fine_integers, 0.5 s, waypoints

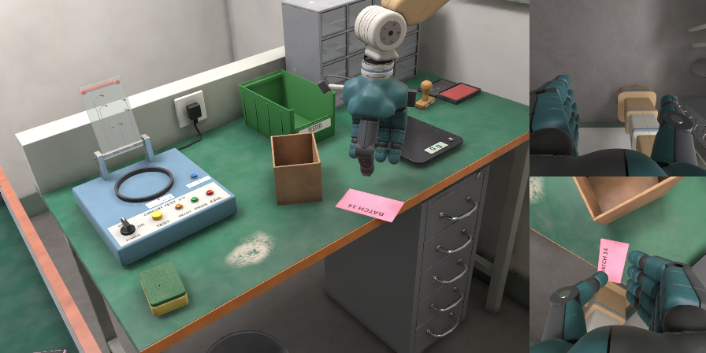R 236 -676 107, 7 1 -100, -84 -53 -6, 35, tips 0 -32 180, 43 29 184, 14 29 184, -14 29 184, -43 29 184. L 653 241 309, 0 0 -100, 0 -100 0, 156, tips 0 97 180, 43 -93 183, 14 -93 183, -14 -93 183, -43 -93 183. Camera 913 -7 678, -44 -72 -54, -82 57 -9
23611,-67619,10709,-27136,14964,-853,3536,0,-3220,18028,4273,2896,18363,1424,2896,18363,-1424,2896,18363,-4273,2896,18363,65266,24126,30934,-31387,27,36,15640,0,9662,18022,4273,-9339,18343,1424,-9339,18343,-1424,-9339,18343,-4273,-9339,18343

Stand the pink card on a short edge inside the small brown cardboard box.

23141,-65802,6124,-25589,17037,-532,3547,0,-3201,18032,4273,2908,18357,1424,2977,18321,-1424,2977,18321,-4273,2908,18357,65278,24102,30921,-31395,24,22,15640,0,9662,18022,4273,-9339,18343,1424,-9339,18343,-1424,-9339,18343,-4273,-9339,18343
